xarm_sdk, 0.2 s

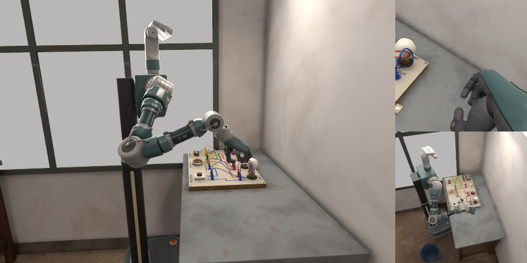R 328 -441 983, 4 13 -99, 97 -25 1, 10, tips 18 29 107, 18 64 108, 7 43 74, -10 41 66, -21 39 60. Base. Camera -75 -1246 1323, 27 94 -22, 96 -28 -2
arm.set_servo_cartesian([328.2, -441.1, 983.4, 179.5, -7.8, 75.5])
arm.set_gripper_position(84)
arm.move_thumb(17.9, 29.1, 106.7)
arm.move_index(17.9, 64.2, 107.5)
arm.move_middle(6.6, 43.1, 73.7)
arm.move_ring(-9.5, 40.7, 65.7)
arm.move_little(-20.9, 39.1, 59.5)
base.move(0.0, 0.0, 0.0)

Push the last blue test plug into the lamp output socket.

arm.set_servo_cartesian([329.3, -441.6, 981.8, 179.5, -7.9, 75.4])
arm.set_gripper_position(89)
arm.move_middle(6.6, 43.3, 73.5)
arm.move_ring(-9.6, 40.7, 65.8)
arm.move_little(-20.7, 39.1, 59.6)
